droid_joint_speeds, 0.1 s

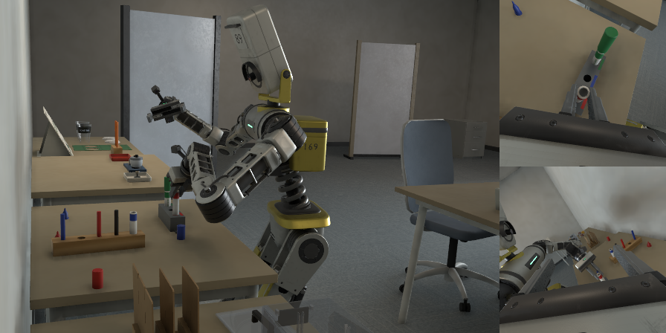R joints 18 61 9 105 -34 80 -37, 373 -251 363, 8 99 -7, 94 -9 -32, 110. L joints 51 28 -71 129 -136 71 25, 343 -55 121, 28 -61 -74, -90 -43 0, 19. Torso joints 403. Base. Camera 447 1745 547, -19 -97 -18, -98 18 4

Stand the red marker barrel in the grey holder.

[0.00, 0.00, 0.00, 0.00, 0.00, 0.00, 0.00, 0.00, -0.13, 0.03, -0.09, -0.08, -0.15, -0.15, -0.06, 1.00, 0.000, 0.000, 0.000, 0.00]
